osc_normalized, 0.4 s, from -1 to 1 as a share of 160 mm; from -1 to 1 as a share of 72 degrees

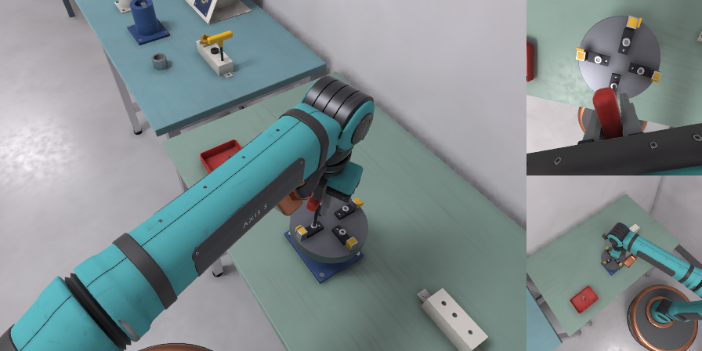R 515 95 197, 0 0 -100, 41 -91 0, 17. Camera 209 -169 779, 35 51 -78, 82 -57 0

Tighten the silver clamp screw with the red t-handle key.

[0.000, -0.002, 0.031, 0.005, 0.004, 0.311, 0.99]
